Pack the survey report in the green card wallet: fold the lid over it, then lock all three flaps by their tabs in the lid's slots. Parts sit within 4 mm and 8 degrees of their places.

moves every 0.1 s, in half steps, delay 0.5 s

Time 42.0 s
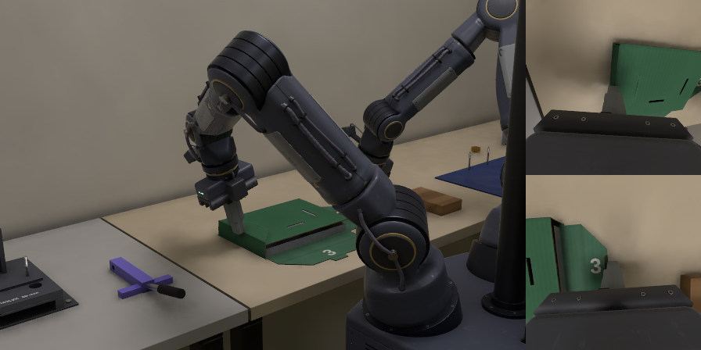C517 R552634624478593528580500560000e622527611 L490627576521596516576474559000e499537499

R473466478496498461500
R468470475501496465500
R468474475504494471500e428526493
R467476473504496483500e448518492
R464480470502498496500
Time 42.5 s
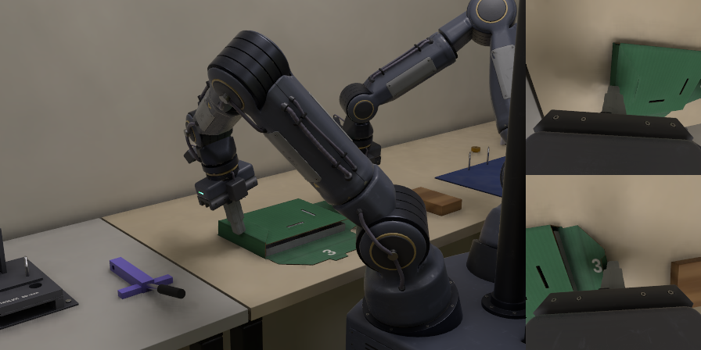C517 R550627622506598518581485556000e614530615 L490627576520597516576474560000e499537499

R463484469493500511500
R463492469484500521500
R463504469478500529500
R464512470478500529500
R479510481484500519500
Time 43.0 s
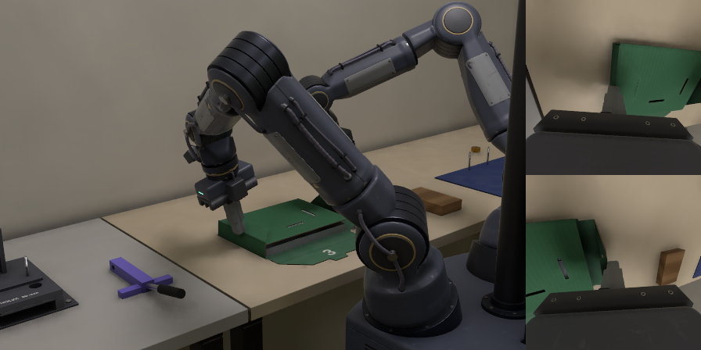C517 R541620615526595520574468558000e598535613 L490627576521596516576474560000e499537499

hold
hold
hold
hold
R496504495498500504500
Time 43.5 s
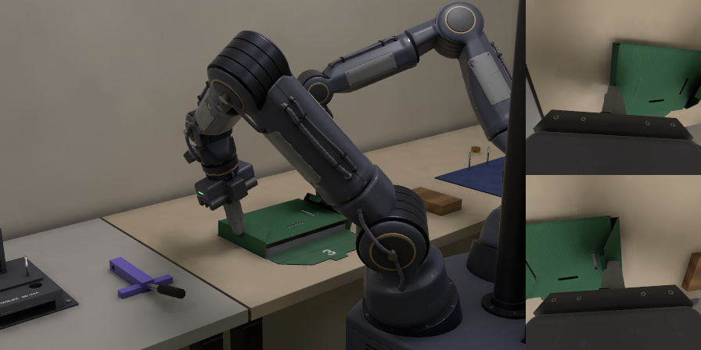C517 R532621608506600505578493562000e602535615 L490627576521596516576474560000e499537499

R491510492497500505500
R488512489495500507500
R489512491495502507500
R493508495497502505500
hold
R500500500
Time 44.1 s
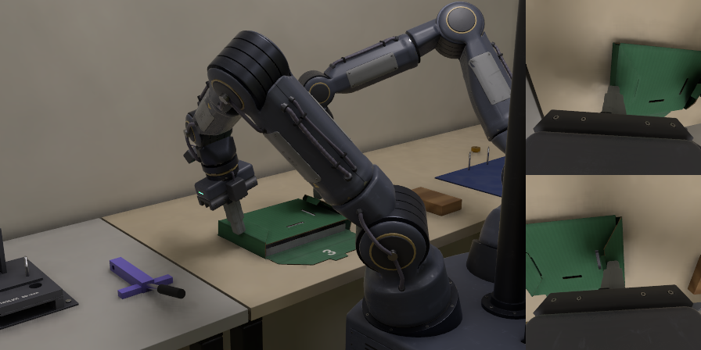C517 R531622607503600502578496562000e602535616 L490627576521596517576474560000e499537499

hold
hold
R500504500502500499500
R499510498503500497500
R497512497505500493500
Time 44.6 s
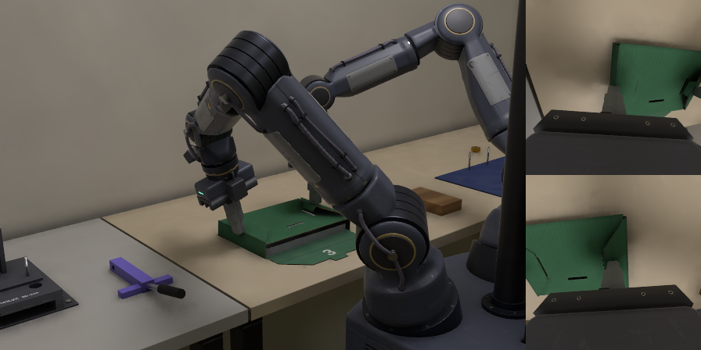C517 R529623606500600500579500561000e601536617 L490627576521596517576474560000e499537499

R497510497508500491500
R497510497509500489500
R500508497508500491500
R502506499505500493500
hold
hold
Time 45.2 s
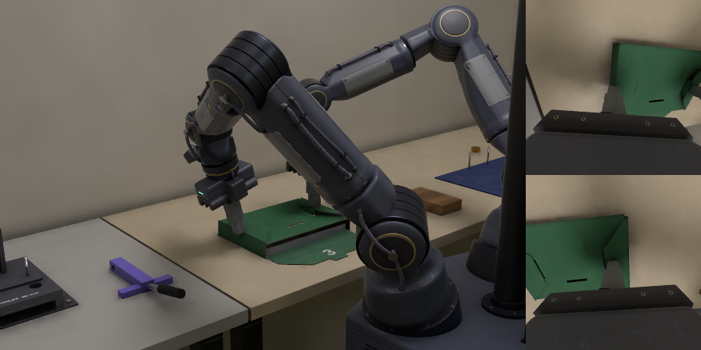C517 R529626606505600504579494561000e597537615 L490627576521596517576474560000e499536499

R503484500 L504492499
R498472501498498501500 L507476496498502501500
R481474511487498506500 L525474492500516503500
R464490523472498508500 L541486483500530506500
R453500532467498510500e489546552 L548498483500538506500
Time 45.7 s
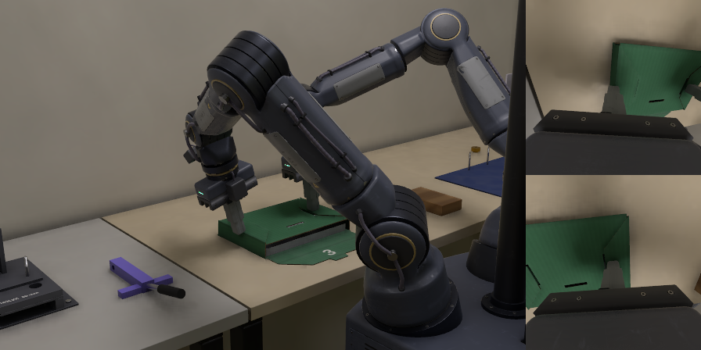C517 R528627605510599507579488561000e594538614 L490627576521596517576474560000e499536499

R451498532465498511500e486552551 L550500481500540506500
R452496530465500511500e484554546 L550500481500538506500
R454498529467500510500e478558539 L551500480501538507500
R463510524474498509500 L550500481501538504500
R473522518481498508500 L551500480501538504500
